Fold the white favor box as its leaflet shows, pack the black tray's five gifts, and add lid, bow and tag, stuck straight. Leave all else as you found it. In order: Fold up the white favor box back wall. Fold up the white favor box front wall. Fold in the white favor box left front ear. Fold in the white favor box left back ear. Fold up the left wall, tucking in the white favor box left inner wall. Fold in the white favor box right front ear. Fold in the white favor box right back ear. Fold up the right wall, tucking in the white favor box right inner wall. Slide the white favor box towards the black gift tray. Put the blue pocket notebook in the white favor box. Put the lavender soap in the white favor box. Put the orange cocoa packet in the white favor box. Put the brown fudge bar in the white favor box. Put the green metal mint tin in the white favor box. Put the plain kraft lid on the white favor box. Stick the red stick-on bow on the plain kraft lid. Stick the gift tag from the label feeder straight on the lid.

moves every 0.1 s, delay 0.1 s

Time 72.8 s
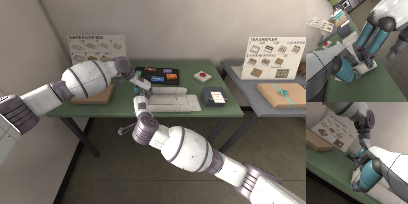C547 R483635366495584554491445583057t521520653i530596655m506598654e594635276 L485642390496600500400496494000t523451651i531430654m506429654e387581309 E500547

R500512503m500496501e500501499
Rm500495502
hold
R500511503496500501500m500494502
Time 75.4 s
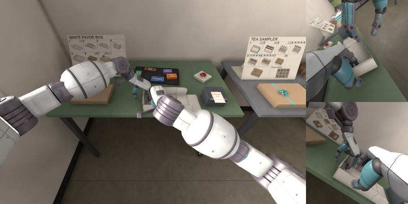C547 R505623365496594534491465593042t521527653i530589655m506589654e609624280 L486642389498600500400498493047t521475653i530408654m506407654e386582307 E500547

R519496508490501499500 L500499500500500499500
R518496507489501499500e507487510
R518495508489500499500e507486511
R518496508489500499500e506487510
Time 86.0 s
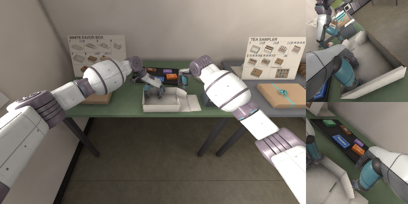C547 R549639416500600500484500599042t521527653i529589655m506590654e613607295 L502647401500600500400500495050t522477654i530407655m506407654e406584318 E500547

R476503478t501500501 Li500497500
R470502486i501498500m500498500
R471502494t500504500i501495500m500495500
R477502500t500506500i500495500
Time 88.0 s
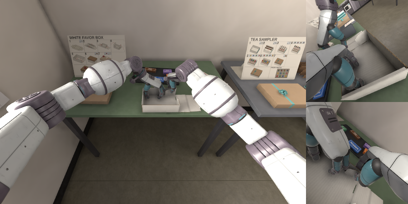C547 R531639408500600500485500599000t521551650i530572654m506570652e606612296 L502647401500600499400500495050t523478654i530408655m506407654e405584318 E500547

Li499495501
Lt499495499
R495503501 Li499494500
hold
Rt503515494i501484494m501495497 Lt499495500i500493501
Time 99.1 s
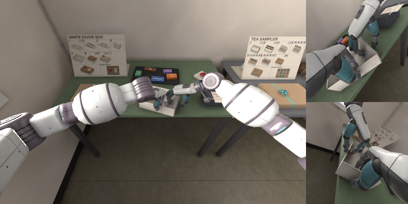C547 R534642379486599505408485536039t522530652i530588654m506591654e635600281 L508640370500600502459502409000t521452652i528435654m506437654e390595302 E500547

R501503500498500494500t500502500i500497500m500498500
R501501500499500496500t500502500m500498500
R501501500499500498500t500502500i500497500m500498500
R502501500t500502500m500498500
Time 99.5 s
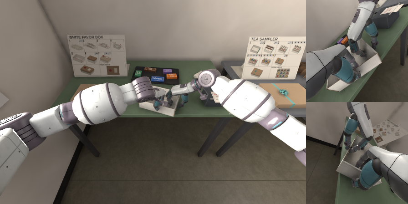C547 R535643379495600503407495537034t522533652i530586654m506588654e633597285 L508640370500600502459502409000t521452652i528435654m506436654e389595302 E500547

R502501500500500501500t500502500i500497500m500498500
R503500500501500502500t500502500m500498500
R503500500501500502500t500502500i500497499m500498500
R503500499501500503500t500503500i500496499m500498500
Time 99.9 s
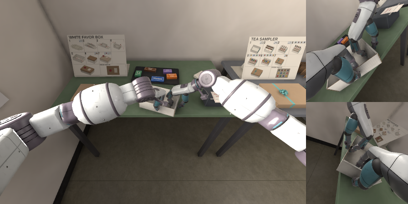C547 R536643379494600503407494537030t522535652i530584655m506586654e634597284 L508640370501600502459502409000t521452652i528435654m506436654e389595302 E500547

R502500500501500503500t500504499i500495499m500497499 Lt502470487i501520490m501510494
R503499500501500502500t500504499i500495499
R503499500501500502500t500505499i500495499m500497500
R502500500501500503500t500504499i500495499m500498500 Li503522490
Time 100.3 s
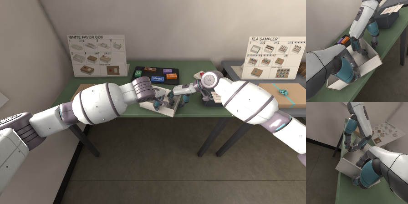C547 R536643379491599504408490537023t522539652i530582654m506583653e635598282 L508640370500600502459502409000t520452652i525436653m506436654e389595302 E500547

R501501500501500503500t500504499i500495499m500498500
R501500500501500502500t500505499i500494499m500498500 Li502521490
R501499500501500502500t500506499m500498500 Lt502470486i499518491
Rt500507499i500494499m500497500
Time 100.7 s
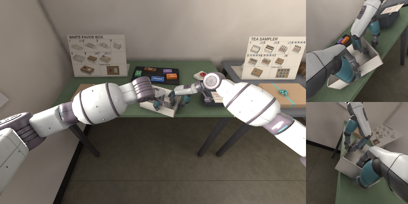C547 R537643379487599505408486536017t522542651i530578653m506581654e636599280 L508640370500600502459502409000t522452652i531436654m506436654e389595302 E500547

Rt500509498i500493498m500497499 Li496516492
R499500500t501510497i500492498m500497499 Lt500469486i491512495
Rt501511497i499491498m500496499 Lt501469486i493514494
Rt501512496 Li497518492m501511494
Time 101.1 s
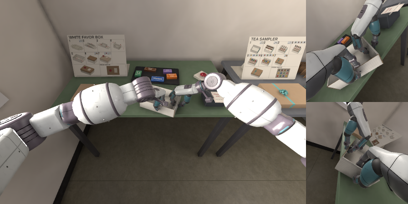C547 R537642379486599506408485536014t522543652i530577654m506578653e636599280 L508640370500600502459502409000t521452652i532435654m506436654e390595302 E500547

Rt501513496i500490497
Rt501515496i500489497m500496499
R500500500500500501500t501516495i500488496
R500500500501500501500t502517494i499488496m501495498
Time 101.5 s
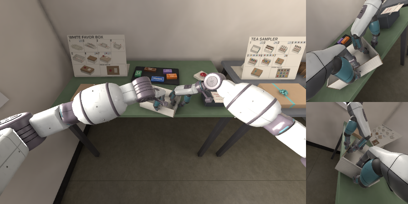C547 R537642379486599506408485536013t522543652i530576654m506577653e636599280 L508640370500600502459502409000t521452652i533436654m506436654e389595302 E500547

R500500500501500502500t502518494i500487496m501495498
Lt504470486i496518491
R500500500501499502500t502520493i500486495m500494498
hold
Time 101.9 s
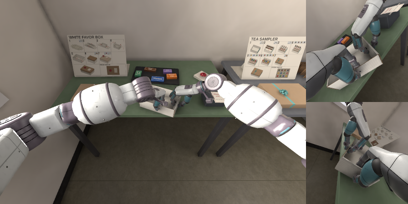C547 R537642379484598507409482537012t522544652i530576654m506576653e636600279 L508640370500600502459502409000t521452652i532435654m506436654e389595302 E500547

R500500499500500502500t502521492i499484494m500494498
Rt502522492m500494498 Lt506470487i499519491
R500499500501500501500
Rt503523491i500485495m500495498
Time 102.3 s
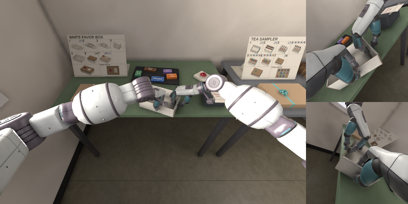C547 R537642379481598507409480536007t522546651i530573653m506574653e637600278 L508640370500600501459501409000t520452652i531436654m506436654e389595302 E500547

Rt504522491m500495498 Li494516492
Rt504523490i499487495
Rt504524490i499486494m500494498
Rt505525490i499484494 Lt505469486i498519491
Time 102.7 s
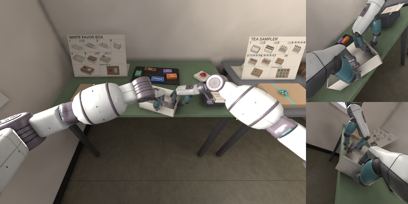C547 R537642379481598508409479536001t521549651i530570653m506571652e637600277 L508640370500600502459501409000t521452652i531436654m506437653e389595302 E500547

Rt505526489m501493498 Lt504476491i499515494m501507496
Rt505527488i500482493m501492497 L501500500500500501500t502492498i501505498m500503499
R499500499499500499500 Lt501500500i503500500m500499500
R498500500499500498500 Lt500500499i501499500
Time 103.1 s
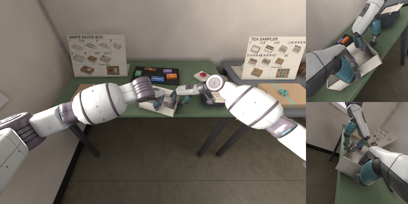C547 R537642379481598508409479536001t521549651i530570653m506571653e637600277 L508640370500600502459501409000t521453653i529436654m506437654e390595302 E500547

R498500500499500498500 L501500501500500499500t500500499i501498500m500499500
R499500500499500498500 L500500501m500499500
R499500500499500497500 L500497500t500501500i501497500m500497500
R499501500499500497500 L500485499t501505500i500492500m500491500e499491504
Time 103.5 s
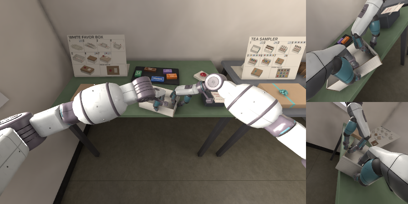C547 R537642379484598507409482536001t522549651i531569653m506571653e636600279 L508640370500600501459501409001t520456652i530434654m506435654e390595302 E500547

R499501500499500497500 L501474499501500499500t501503500i500496500m500494500e498487506
R500500500499499497500t505528487m500492496 L504471494506500497500t501504501i500494501m500493501
R500501500499499497500 L508477486511500495500t500506501i500493501m500493501
R500501500499500497500 L512485480519500492500t500509501i500490501m500490501
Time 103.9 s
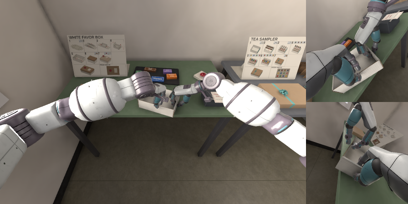C547 R537643379488599505408487536001t522549651i531569653m506571653e635599281 L509631369502600505459506409012t521459653i530428654m506428654e388592303 E500547

R500501500499500497500 L516494475524500490500t500511500i499489500m500489500
R499502500499500497500 L517499474523501489500t500511500i499489500m500489500
R499502500499500497500 L517500478520501491500t500511500i500489500m500489500e499531474
R500502501499500497500 L517502485514500494500t500511500i500489500m500489500e505524483
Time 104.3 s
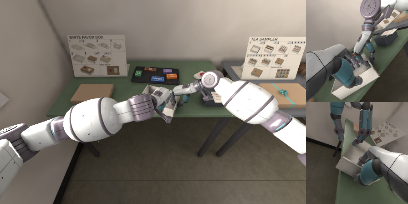C547 R537643380492600503407491536000t522549651i531569653m506571653e634598283 L516626361515592535462538416036t521471653i530415655m506414654e385603293 E500547

R500502501499500497500 L516504492508500496500t500506500i500493500e509518491
R500503501499500497500 L514505497504500498500e510512497
R499503500499500496500 L513505500
R499503500498500496500 L514505501
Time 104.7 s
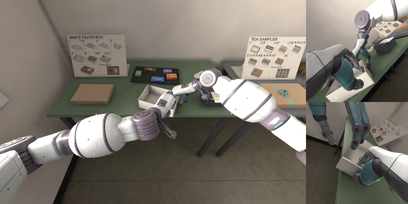C547 R537643380496600502407496536000t522549651i531569653m506570652e634597285 L522627358521585548465552422056t521480653i530404655m506404654e388611289 E500547

R500504501498500497500 L513505501
R500504500499500497500 L513504501
R500504500499500497500 L513504501
R500505500499500497500 L512504501
